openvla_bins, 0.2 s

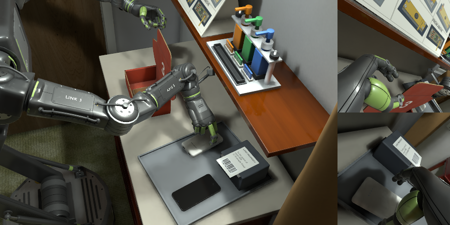R 121 66 1198, -1 70 71, 57 59 -57, 90, tips 15 -6 124, 24 99 126, 6 99 125, -10 40 66, -21 39 60. L -54 -339 1341, 26 85 -46, -96 18 -21, 34, tips 15 -22 124, 23 -71 125, 6 -72 126, -10 -40 66, -22 -39 59. Base. Camera 1781, 1 -69 -72

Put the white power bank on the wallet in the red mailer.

128 128 128 128 128 128 233 128 129 127 128 126 128 128 126 128 128 128 128 128 128 128 128 128 128 128 128 128 91 128 128 128 128 128 128 128 128 128 128 128 128 128 128 128 128 128 128
